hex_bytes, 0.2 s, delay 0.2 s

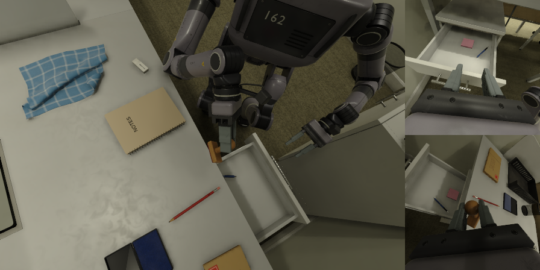R 125 475 135, 14 64 -76, -48 -63 -61, 30. L 429 658 179, -69 54 -48, -55 4 83, 46. Camera 848, 11 94 32, 99 -12 0

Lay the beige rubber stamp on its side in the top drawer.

8D56949D98248526ADCA5800800800800800800837
